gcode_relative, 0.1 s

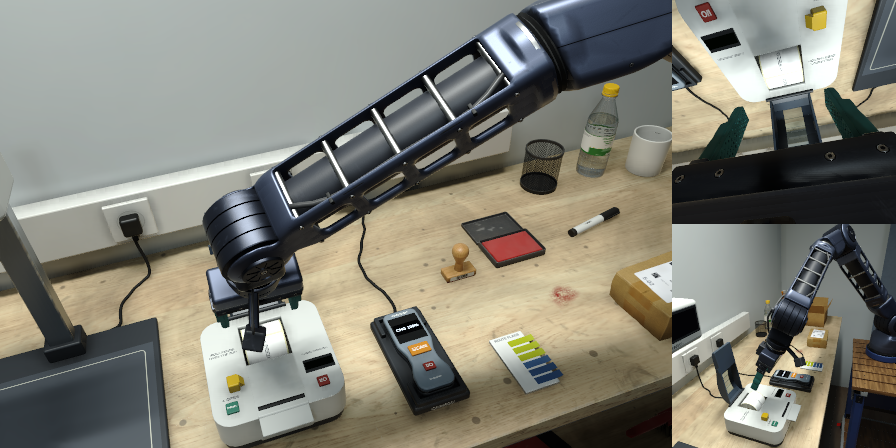R 605 600 183, 41 0 -91, 1 100 0, 88. Camera 44 634 756, 76 -21 -62, -31 -95 -6

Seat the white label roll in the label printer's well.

G91 G1 X-0.3 Y-0.1 Z0.5
